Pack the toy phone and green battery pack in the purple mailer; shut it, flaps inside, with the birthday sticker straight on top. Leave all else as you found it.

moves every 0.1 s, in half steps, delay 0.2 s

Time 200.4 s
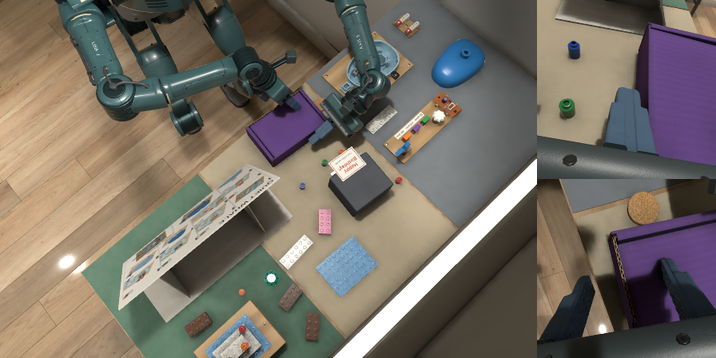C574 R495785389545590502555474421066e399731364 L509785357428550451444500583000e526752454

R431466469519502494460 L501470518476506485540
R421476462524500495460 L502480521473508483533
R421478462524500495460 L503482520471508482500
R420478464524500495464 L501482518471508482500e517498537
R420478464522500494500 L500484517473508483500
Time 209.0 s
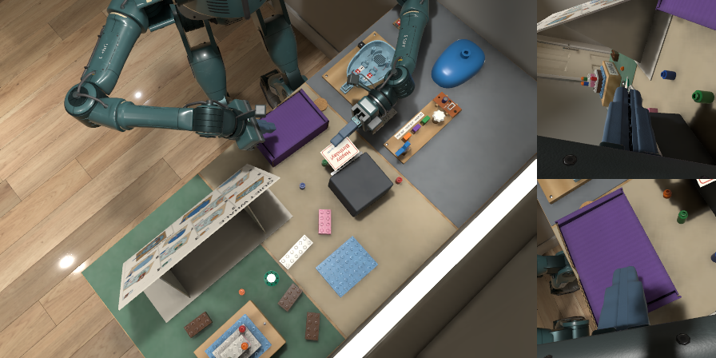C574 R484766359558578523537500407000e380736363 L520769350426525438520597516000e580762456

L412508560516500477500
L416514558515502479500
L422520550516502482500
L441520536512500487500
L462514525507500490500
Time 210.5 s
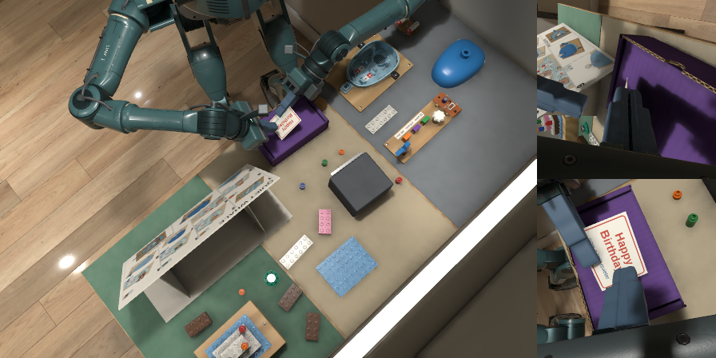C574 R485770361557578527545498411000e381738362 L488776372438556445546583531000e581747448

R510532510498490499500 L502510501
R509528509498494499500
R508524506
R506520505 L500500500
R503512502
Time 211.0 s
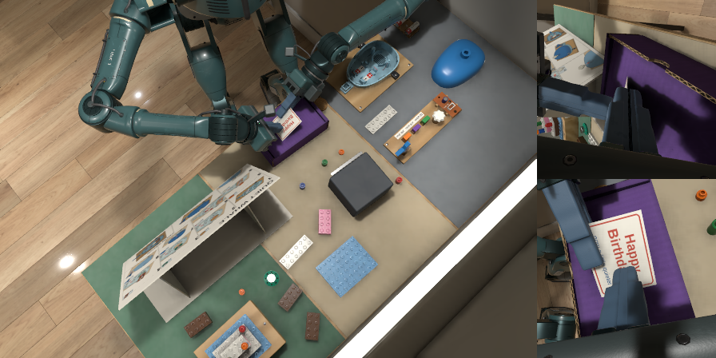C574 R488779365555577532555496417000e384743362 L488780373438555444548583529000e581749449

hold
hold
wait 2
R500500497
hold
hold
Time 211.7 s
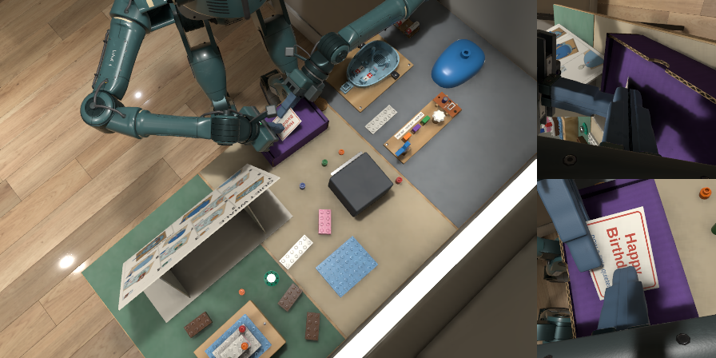C574 R489781365555577532555496416000e385744362 L488780373438555444548583529000e581749450

hold
hold
R500504500
R500506500
R500508500
hold
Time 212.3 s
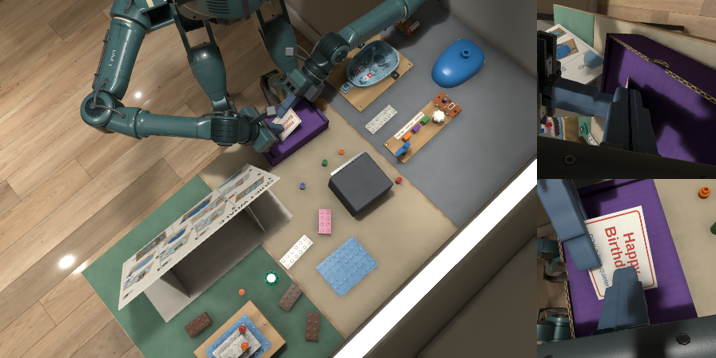C574 R489781365555577532555496416000e385744362 L488780373438555444548583529000e581749449

R500508500500500503500
hold
hold
L500498500500500500519
hold
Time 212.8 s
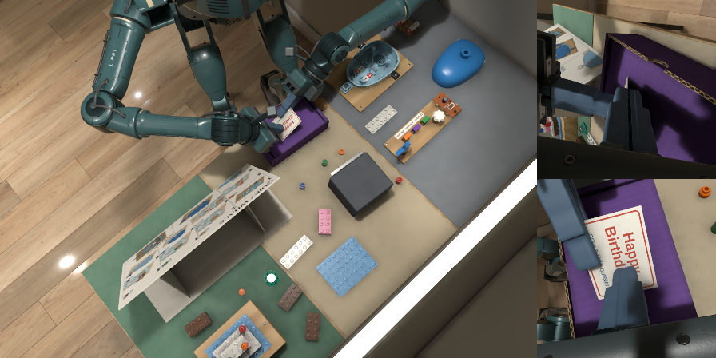C574 R489781365555577532555496416000e385744362 L488780373438556444548583529000e581749449

hold
R500502500
R500500500
R500502500
R500504500 L498500506
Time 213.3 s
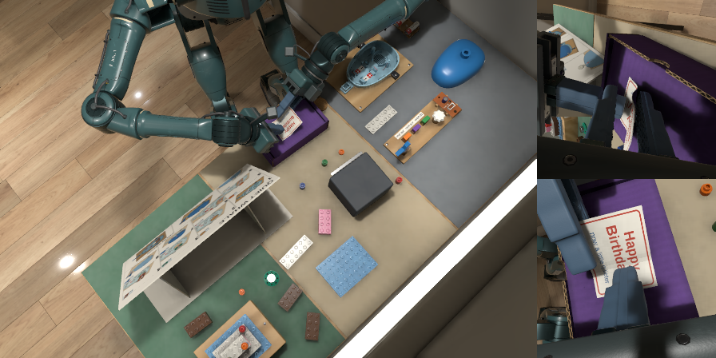C574 R489782365554578532555496416000e385745362 L488779373438556444548583529019e581749449

L496496519
R500504500 L494492528
L496490529
R500506500 L496494522
L497498510
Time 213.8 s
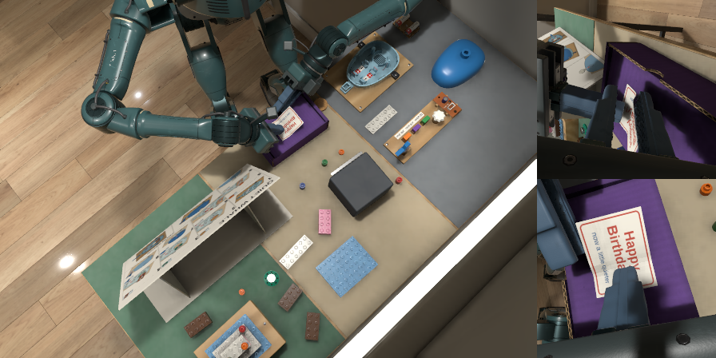C574 R489783365554578532555496416000e385745362 L487778377438555444548583529019e582749451

hold
hold
L512500504504500498481
L524500508508500493500
L538500513512500487500
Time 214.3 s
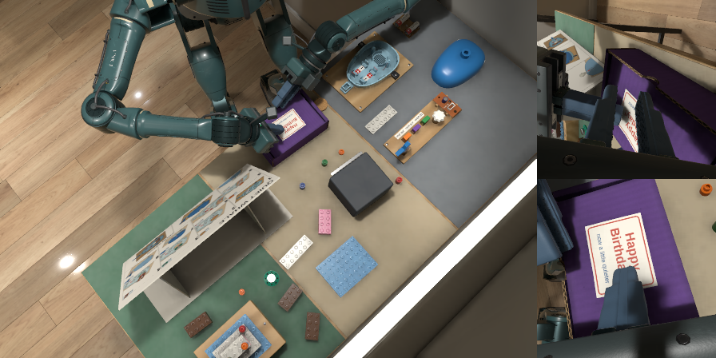C574 R489783365555577532555496416000e385745362 L487778380438556444548582529019e582749453

L546500519515500483500
L541504515513500485500e508468516
L529512511511500488500
L516518505506500492500
L506520502504500495500
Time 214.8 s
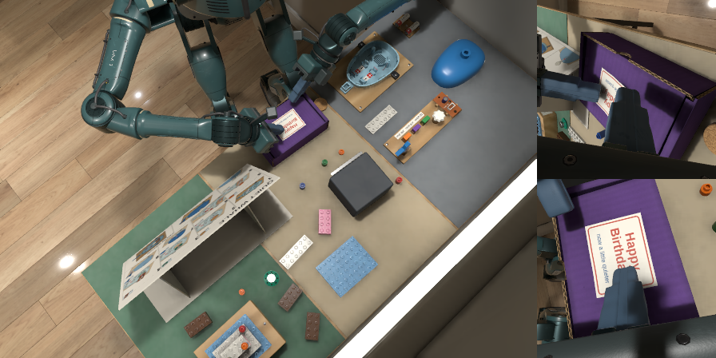C574 R489783365555577532555496416000e385745362 L497778384446569451558572538000e585742457

L500514500
hold
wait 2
L501502498
L501506498
L500510500
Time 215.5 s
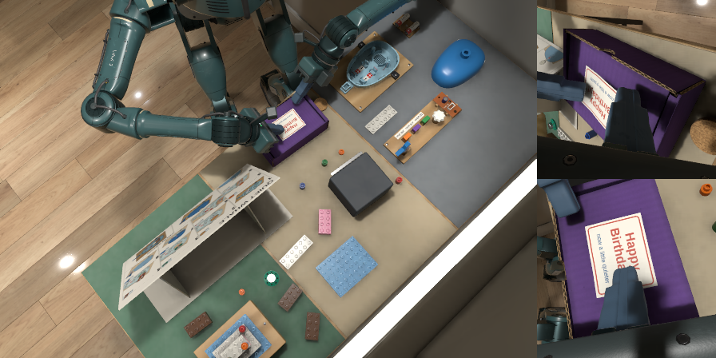C574 R489783365555577532555496416000e385745362 L498781384448571453560570540000e585742457

L500512500
L500510500
hold
hold
L500504500
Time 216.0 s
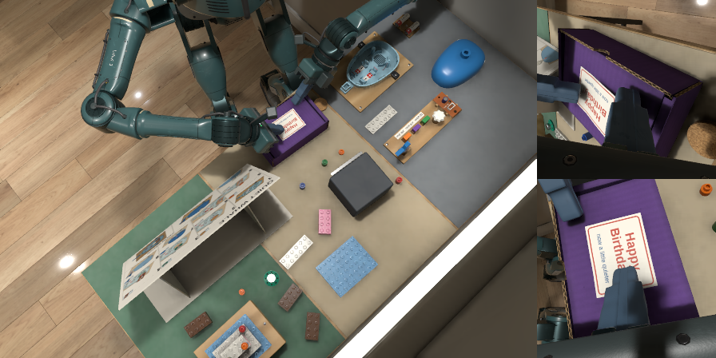C574 R489783365555577532555496416000e385745362 L498783384448571453560570539000e585743457

L500508500
L500510500
L500512500
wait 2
R506506499
R518504496 L500512500
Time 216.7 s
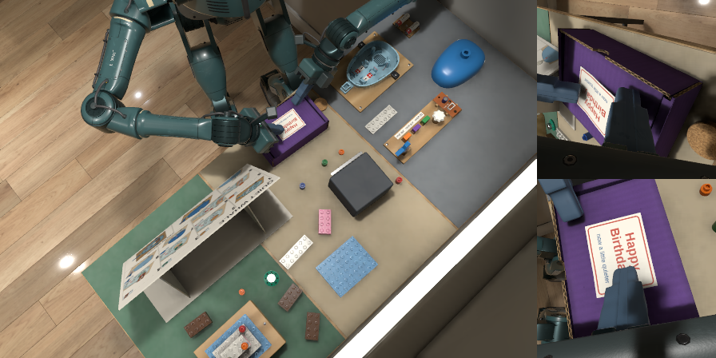C574 R489783365555577532555496416000e385745362 L498784384448571452560570539000e585743458

R531504498
R537504510
R537504520
R537504524
R534504525
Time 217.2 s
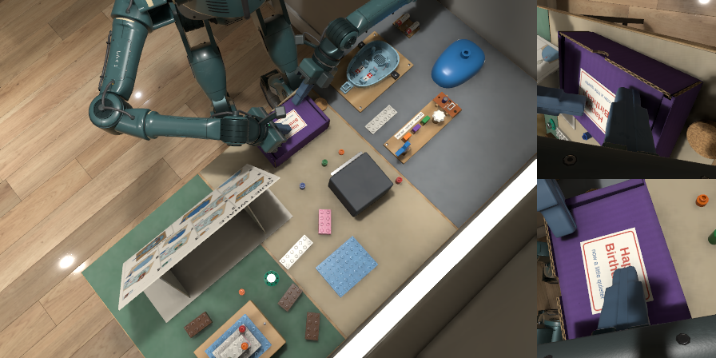C574 R494783366554578532555496416000e390745361 L499784384448571452560570539000e585743458

R530504527
R517504527
R499504532
R483504527
R472502512 L497512498
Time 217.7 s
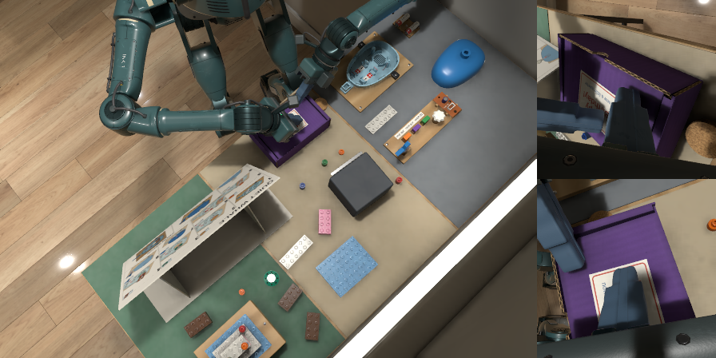C574 R501783372554578532555496416000e396744360 L499784384448571452560570539000e585743458

R468502494
R467502481
R466502475
R466502472
R469502475
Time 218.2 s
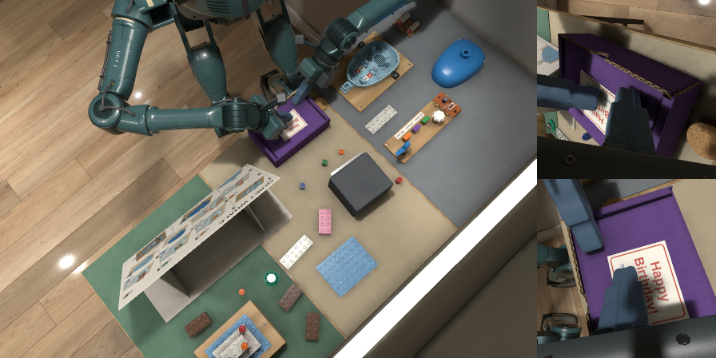C574 R493783373555577532555496417000e390745361 L499784384448571452560570539000e585743458

R472502477
R480502483
hold
R498502496
hold
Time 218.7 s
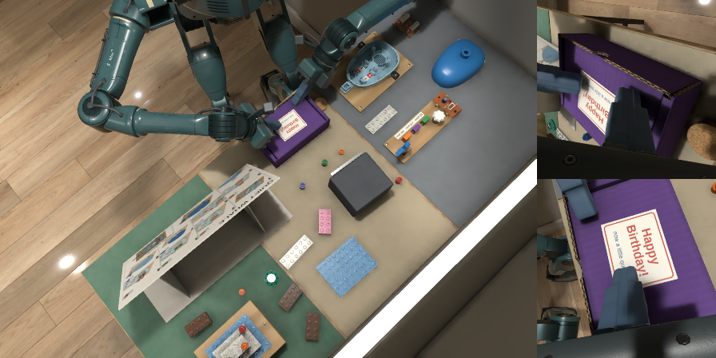C574 R487783368555577532555496416000e383745363 L498784384448571452560570539000e585743458

hold
R500490497 L500496500
R500474497500502500540 L500476500503500500540
R502450494500504500540 L502442501501500498540
R501436488502508501540 L505416504501500498540
R500426480502514501540 L508410503500500500540
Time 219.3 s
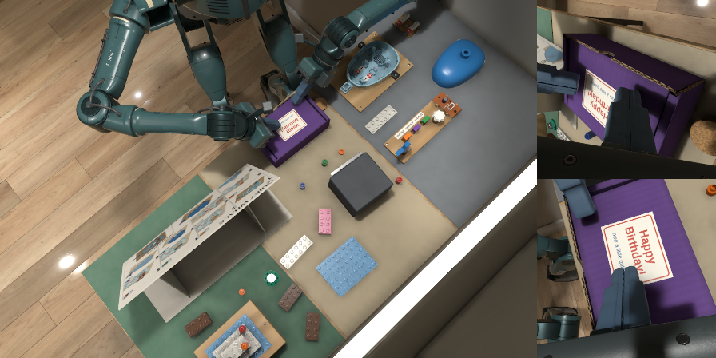C574 R486779367555577532554496416004e383744363 L498780384448571453560570540004e585742457

R499420474502518501540 L508416503500500500540
R499424474503518502540 L505436504500500500540
R499436477503516502534 L502458501500502500535
R499454484502512501500 L503480500
R498470489500508500500
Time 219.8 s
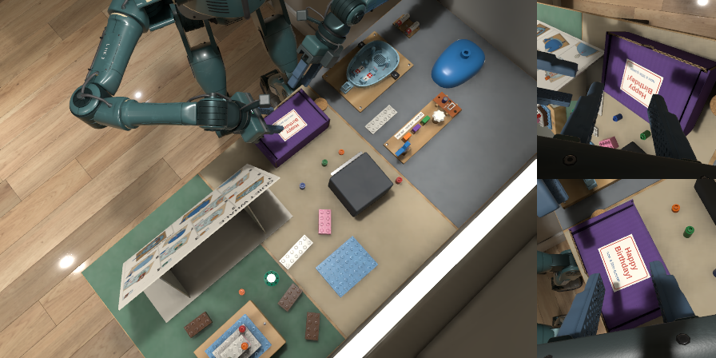C574 R486759362557578526542499409049e383735362 L500759385448572453560569540049e585733458

R499486494
hold
hold
hold
hold
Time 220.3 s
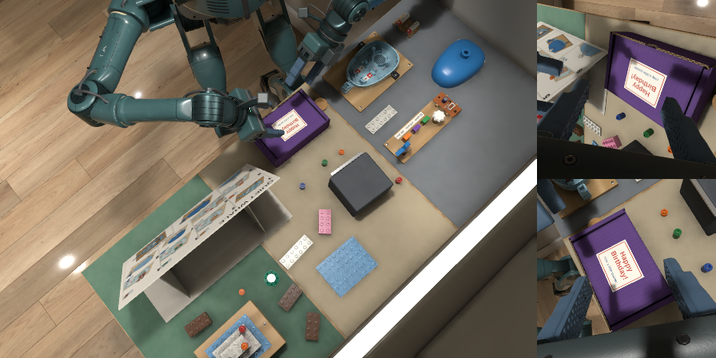C574 R486753360558578523537499407070e383732362 L500758385448572454560569539070e585732458

hold
R500502500
hold
R500502500
hold
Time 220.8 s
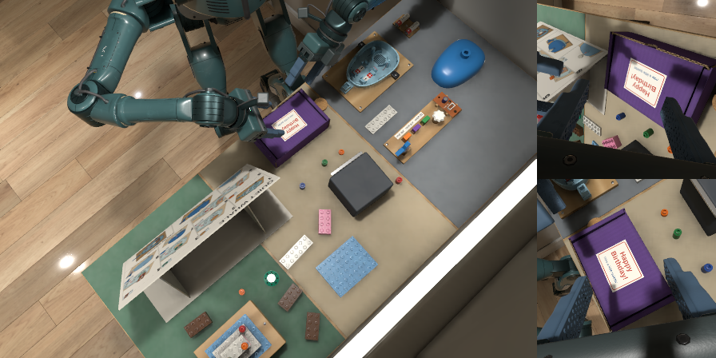C574 R486753360558578523537499407070e383732362 L500758385448572454560569539070e585732458

hold
hold
hold
hold
hold
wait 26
done
